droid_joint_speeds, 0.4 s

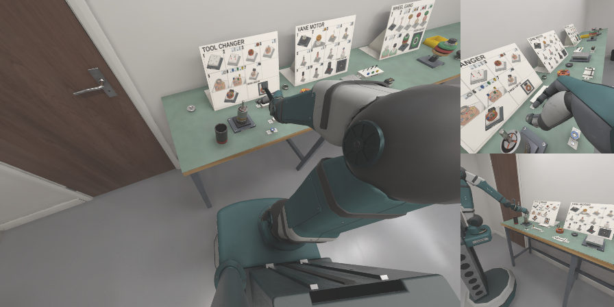R joints 7 -5 139 -12 68, 547 -23 1023, 62 49 -62, 57 -82 -7, 8, tips 15 30 124, 15 63 125, 7 43 74. Torso joints 546. Base. Camera 8 166 1483, 52 -5 -85, -10 -99 0

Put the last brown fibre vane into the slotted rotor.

[0.43, 0.20, 0.12, -0.38, -0.11, 0.92, 0.000, 0.000, 0.000, 0.000, 0.000, 0.000, 0.000, 0.000, 0.000, 0.000, 0.000, 0.000, 0.000]
